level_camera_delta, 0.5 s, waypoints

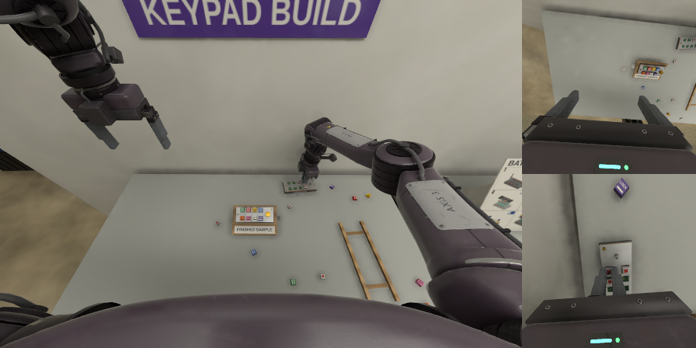R 205 654 489, 0 100 0, 10 0 -99, 10. L -275 262 299, 0 100 0, 100 0 0, 110. Base. Head 0 51. Camera 695, 0 78 62, 100 0 0

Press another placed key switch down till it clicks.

R499518499500500500501 L498501502500500500500 B500500500
